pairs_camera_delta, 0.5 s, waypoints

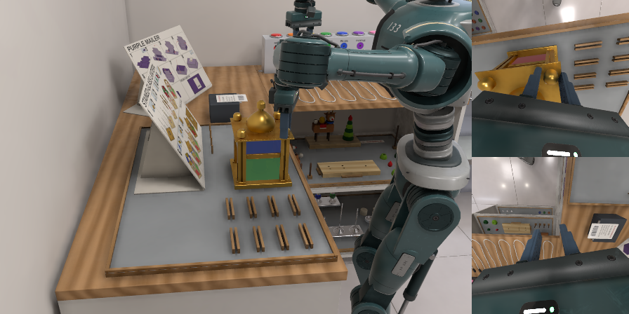R 225 -372 1535, 1 89 46, -94 17 -30, 34. L 131 -70 1192, 1 89 46, -26 45 -85, 33. Base. Camera 665, -1 -89 -46

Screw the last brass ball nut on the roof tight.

L: position x=+0 y=-1 z=+0 rotation rx=-0.2 ry=-53.7 rz=-28.0 | base forward=+0 left=+0 turn_left=+0.0
